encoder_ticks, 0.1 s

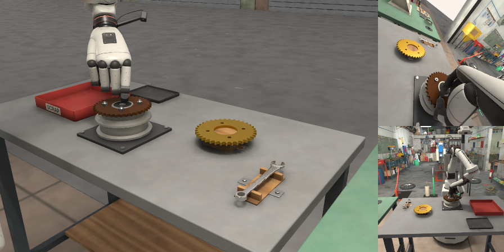R joints -16 29 84 -63 117 102, 587 45 81, 0 0 -100, -51 -86 0, 0, tips 24 51 154, 26 79 156, 9 62 96, -14 58 86, -31 57 77. Torso joints 409. Base. Camera 18 -751 409, 66 64 -39, 69 -73 -1
1863,2382,3002,1330,3378,3209,0,24,51,154,26,79,156,9,62,96,-14,58,86,-31,57,77,409,0,0,2048

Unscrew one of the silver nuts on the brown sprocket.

1832,2284,3149,1324,3153,3131,0,24,54,153,26,77,155,9,62,96,-14,58,86,-30,57,77,409,0,0,2048
